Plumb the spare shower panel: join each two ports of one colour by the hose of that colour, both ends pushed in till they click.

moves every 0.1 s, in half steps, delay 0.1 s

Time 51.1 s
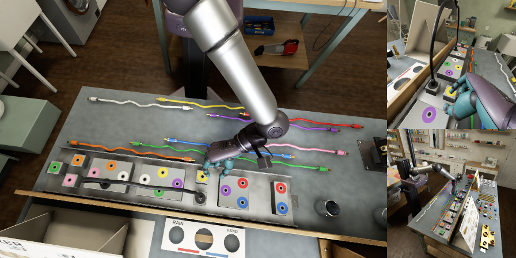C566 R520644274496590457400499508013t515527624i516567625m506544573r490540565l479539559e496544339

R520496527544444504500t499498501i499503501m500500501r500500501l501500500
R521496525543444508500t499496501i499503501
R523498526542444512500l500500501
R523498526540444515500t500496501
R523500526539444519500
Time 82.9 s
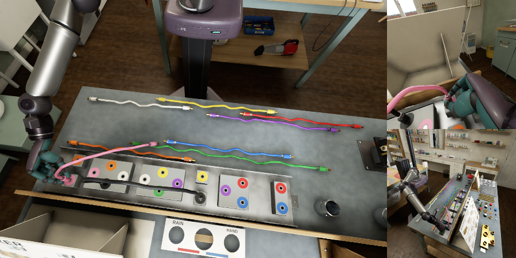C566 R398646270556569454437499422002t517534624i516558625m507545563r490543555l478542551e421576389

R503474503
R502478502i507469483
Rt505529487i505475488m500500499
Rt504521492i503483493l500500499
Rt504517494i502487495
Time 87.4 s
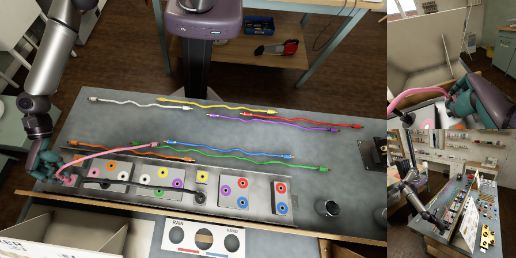C566 R399644270556570455437500422002t515535623i516558625m506545563r490543555l478542550e421574389

Rt505528488i505474488
Rt504520492i503481492m500501499l500501500
Rt504515495i502485495
Rt504519493i503482493
Rt505523491i504478491m500500501l501500500
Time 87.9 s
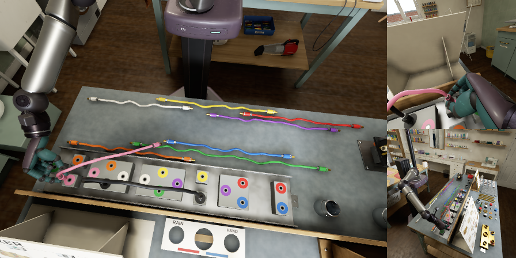C566 R398642271556570455437500422003t513534624i516559625m506546562r490543555l478542550e421572390

Rt506527488i505475488
Rt507530487i506471486
Rt506525490i503476489
Rt507528487i505474487
Rt507532485i505471485
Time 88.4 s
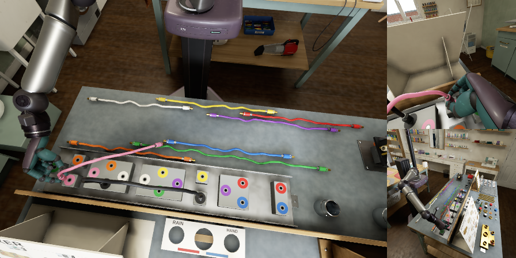C566 R399642271556570455437500422002t512535623i518558625m506546563r490543555l478542550e421572390

Rt507524491i502477490m500500499
Rt509524490
Rt509517494i502485494
Ri503484494
Rt508521492i504480492m500500501
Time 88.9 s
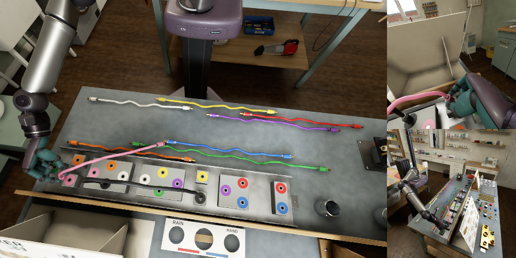C566 R399642271556570455437500422003t512534623i516559625m506546562r490543555l478542550e421572390

Rt507525490i504476490
R504498501t507529487i504472486
R509502498t507526489i502475488
R513506497t508529487i504472486
R513508497t509532484i506470484
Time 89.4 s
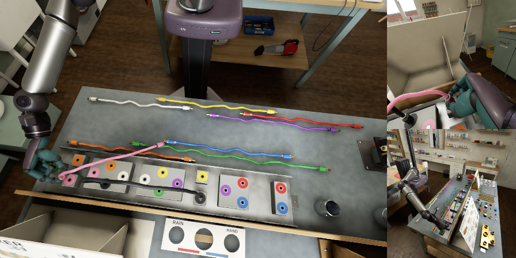C566 R399643270556570455437500422002t513534623i516559625m506546563r490543555l478542550e421572390

R508508500t509535482i507468482
R504508501t509534483
R502508502
R502508502
R502506502
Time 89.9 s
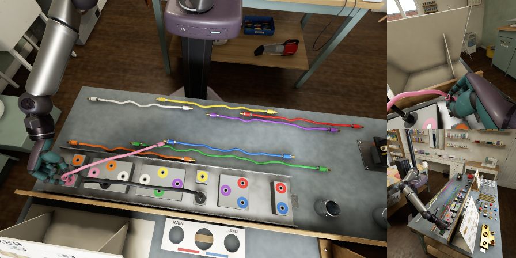C566 R400645270556570455437500422002t513535623i516558625m506546563r490543555l478542550e421574389

hold
hold
R495504503
R489506504
R488510506
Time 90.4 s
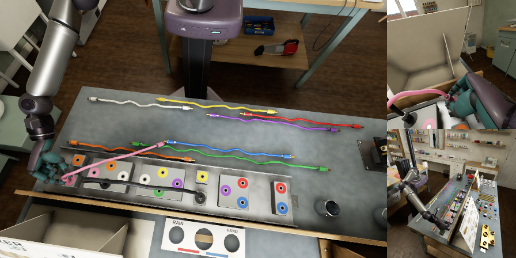C566 R400645270556570455437500422002t514534624i516558625m506546563r490543555l478542550e421574389

R492514506
hold
hold
hold
hold
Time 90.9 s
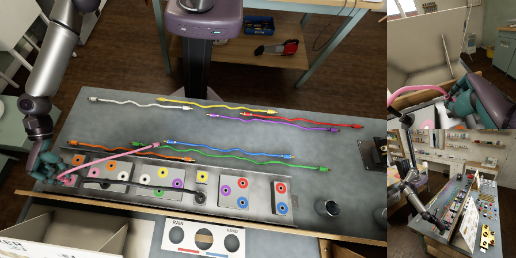C566 R399645270556569454437500422003t518534624i516557625m506546563r490543555l478542550e421576388

R501500506t502536482i506469483
R501490506
R501482506
R501478504
R501480504t505533484i506471485
